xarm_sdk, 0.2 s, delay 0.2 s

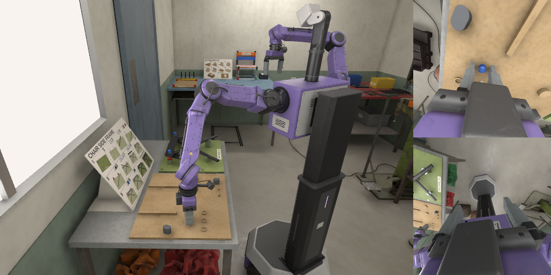R 356 -37 464, 0 0 -100, 0 -100 0, 94. L -69 703 26, 0 0 -100, 95 -32 0, 33. Base. Camera -743 992 702, 80 -43 -41, -47 -88 1
right.set_servo_cartesian([356.4, -37.0, 463.7, 180.0, 0.0, 0.0])
right.set_gripper_position(850)
left.set_servo_cartesian([-68.9, 703.1, 26.2, 180.0, -0.3, 71.4])
left.set_gripper_position(297)
base.move(0.0, 0.0, 0.0)

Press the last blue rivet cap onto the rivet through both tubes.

right.set_servo_cartesian([356.6, -37.4, 463.6, 180.0, 0.0, 0.0])
left.set_servo_cartesian([-68.8, 702.8, 25.5, 180.0, -0.4, 71.4])
left.set_gripper_position(0)
base.move(0.0, -0.1, 0.0)
